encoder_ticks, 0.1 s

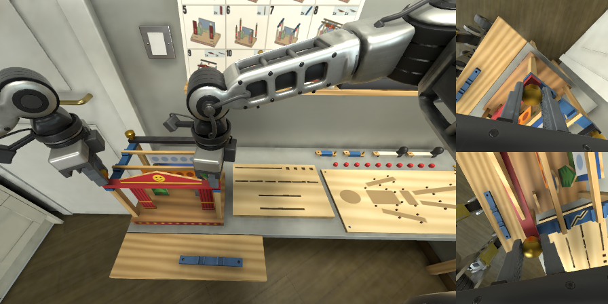R joints 102 17 -105 108 -83 76 -166, 359 -9 253, 0 0 -100, 97 -26 0, 26. L joints 67 60 -65 115 82 -99 161, 397 258 253, 0 0 -100, 94 34 0, 26. Torso joints 482. Base. Head -7 47. Camera 119 -10 594, 68 -8 -73, -12 -99 0
3205,2238,856,3279,1109,2909,161,26,2814,2728,1305,3353,2981,921,3885,26,482,0,0,2048,1969,2583

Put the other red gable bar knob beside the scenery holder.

3205,2239,855,3280,1109,2909,163,19,2814,2729,1305,3354,2981,922,3885,20,481,0,0,2048,1969,2583
